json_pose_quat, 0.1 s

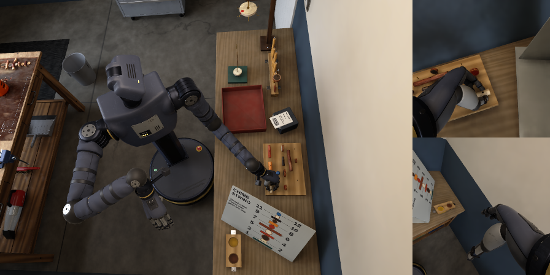R 497 -74 1263, 0 0 -100, 100 0 0, 96, tips 15 -12 123, 21 106 124, 4 106 125, -13 107 122, -28 104 102. L 546 438 809, 39 -17 -91, -40 -92 0, 4, tips 16 -32 124, 16 -58 125, 6 -44 65, -9 -41 58, -21 -40 52. Camera 783 125 2424, -39 7 -92, 43 90 -12
{"right": {"position": [0.497, -0.074, 1.263], "rotation": [0.000, 0.707, 0.707, 0.000], "gripper": 0.096, "thumb": [0.015, -0.012, 0.123], "index": [0.021, 0.106, 0.124], "middle": [0.004, 0.106, 0.125], "ring": [-0.013, 0.107, 0.122], "little": [-0.028, 0.104, 0.102]}, "left": {"position": [0.546, 0.438, 0.809], "rotation": [0.045, 0.956, -0.198, 0.213], "gripper": 0.004, "thumb": [0.016, -0.032, 0.124], "index": [0.016, -0.058, 0.125], "middle": [0.006, -0.044, 0.065], "ring": [-0.009, -0.041, 0.058], "little": [-0.021, -0.040, 0.052]}}

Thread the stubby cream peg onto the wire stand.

{"left": {"position": [0.546, 0.437, 0.820], "gripper": 0.000, "thumb": [0.016, -0.041, 0.121], "index": [0.017, -0.048, 0.122], "middle": [0.007, -0.045, 0.063], "ring": [-0.010, -0.042, 0.056]}}
